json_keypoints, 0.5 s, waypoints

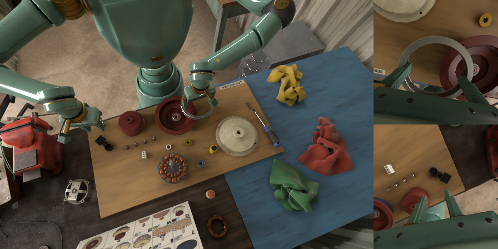R 424 -315 161, 0 -1 -100, -27 -96 1, 39. L 418 99 92, -1 0 -100, 1 -100 0, 106. Base. Camera 770 -78 801, -36 13 -93, 34 94 0
{"right": {"points": [423.7, -313.7, 281.1, 431.5, -286.1, 160.9, 415.5, -342.9, 161.3]}, "left": {"points": [418.9, 99.2, 212.2, 418.6, 36.6, 92.1, 417.5, 162.2, 92.4]}, "base": [0.0, 0.0, 0.000]}

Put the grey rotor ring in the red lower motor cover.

{"right": {"points": [423.4, -314.0, 281.0, 431.2, -286.2, 160.9, 415.2, -343.0, 161.2]}, "left": {"points": [425.0, -0.2, 209.0, 424.9, -65.3, 89.1, 424.6, 64.6, 88.9]}}
